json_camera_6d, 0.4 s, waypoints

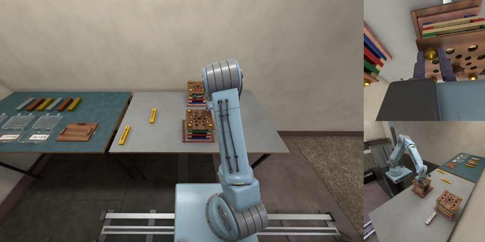R 172 -82 807, -1 66 75, 6 75 -66, 24. Base. Camera 713, 0 -66 -75
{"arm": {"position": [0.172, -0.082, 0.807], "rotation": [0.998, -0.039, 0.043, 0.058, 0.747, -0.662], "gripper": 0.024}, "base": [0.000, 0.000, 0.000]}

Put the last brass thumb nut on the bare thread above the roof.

{"arm": {"position": [0.182, -0.079, 0.804], "rotation": [0.632, 0.577, -0.517, -0.775, 0.467, -0.427], "gripper": 0.015}, "base": [0.000, 0.000, 0.000]}
